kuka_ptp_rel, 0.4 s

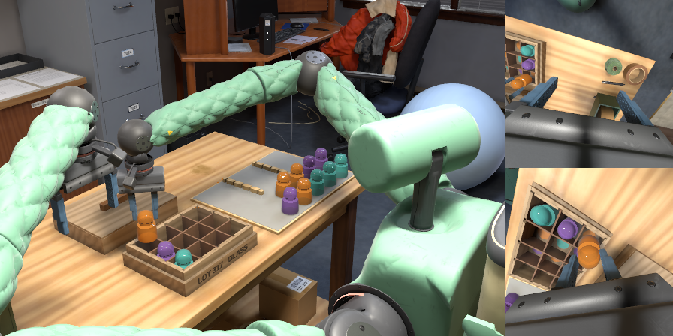R joints 117 25 -109 99 -67 79 -64, 751 11 149, 0 -1 -100, 73 68 0, 40. L joints 127 57 -98 116 118 -103 60, 610 278 326, 0 0 -100, 0 100 0, 110. Torso joints 491. Base. Camera -214 875 883, 53 -73 -43, -81 -58 -2

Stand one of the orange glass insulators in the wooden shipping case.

R: PTP_REL {A1 -0.55, A2 -0.03, A3 -0.23, A4 0.25, A5 -0.57, A6 -0.51, A7 0.26}
R: GRIP(30.0)
